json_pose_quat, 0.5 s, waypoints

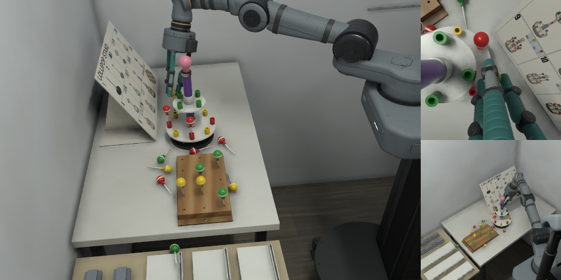R 734 -174 150, 19 34 -92, 93 24 27, 24. Base. Camera 522 1007 906, 6 -77 -63, -100 -4 -4
{"arm": {"position": [0.734, -0.174, 0.150], "rotation": [0.026, -0.587, -0.785, -0.194], "gripper": 0.024}, "base": [0.000, 0.000, 0.000]}

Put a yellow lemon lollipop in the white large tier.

{"arm": {"position": [0.734, -0.174, 0.139], "rotation": [0.027, -0.586, -0.785, -0.199], "gripper": 0.016}}
